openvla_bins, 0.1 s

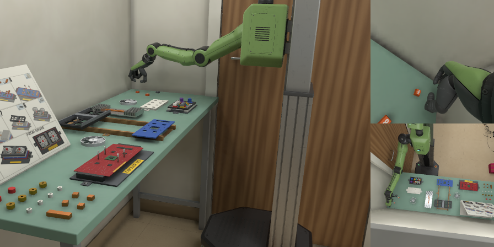R -260 -226 2168, 2 90 44, -91 -17 38, 14, tips 17 26 106, 17 68 107, 7 43 74, -10 40 66. Base. Camera 454, 3 -96 -28

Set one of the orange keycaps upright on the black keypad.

128 136 130 128 128 128 38 128 128 128 128 128 128 128 128 128 128 128 128 128 128 128
